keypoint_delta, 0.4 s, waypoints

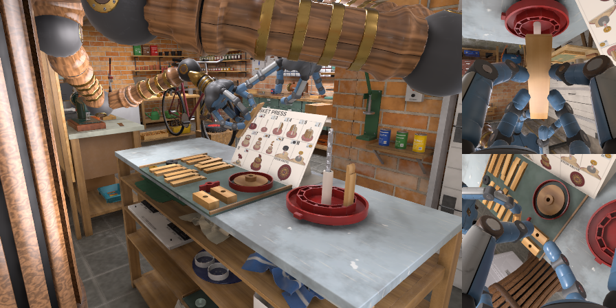R 157 75 965, -28 80 54, 26 60 -75, 27, tips 0 -24 179, 144 0 160, 0 23 179, -143 0 160. L 52 165 1035, 72 58 -38, 0 55 84, 40, tips 0 31 177, 28 -3 176, 3 -28 176, -29 2 176. Base. Camera 439, 0 27 96, 100 2 0

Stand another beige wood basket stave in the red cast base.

R458509527479498489513490523t500501500i503500497m500499499r497500497 L501500500498492487498508513t502492496i489514495m487511494r510488495 B500500500
